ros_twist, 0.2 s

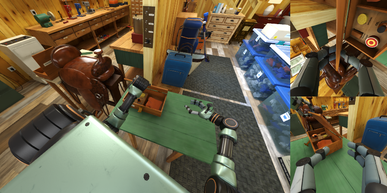R 620 9 196, 32 91 -26, 94 -34 -1, 46, tips 0 -32 145, 12 30 146, -12 31 147. L 551 420 248, 52 57 -64, -69 -17 -71, 7, tips 0 12 144, 12 -12 145, -12 -12 145. Base. Camera 117 45 756, 53 36 -77, 57 -82 0

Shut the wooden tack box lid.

right_twist: {linear: {x: 0.000, y: 0.000, z: 0.000}, angular: {x: 0.00, y: 0.00, z: 0.00}}
right_gripper: {position: 0.046}
right_thumb: {thumb_x: 0.000, thumb_y: 0.000, thumb_z: 0.000}
right_index: {index_x: 0.000, index_y: 0.000, index_z: 0.000}
right_middle: {middle_x: 0.000, middle_y: 0.000, middle_z: 0.000}
left_twist: {linear: {x: -0.157, y: -0.038, z: -0.146}, angular: {x: 0.13, y: -0.55, z: -0.02}}
left_gripper: {position: 0.000}
left_thumb: {thumb_x: 0.000, thumb_y: -0.005, thumb_z: 0.001}
left_index: {index_x: 0.000, index_y: 0.000, index_z: 0.000}
left_middle: {middle_x: 0.000, middle_y: 0.000, middle_z: 0.000}
cmd_vel: {linear: {x: 0.000, y: 0.000}, angular: {z: 0.00}}
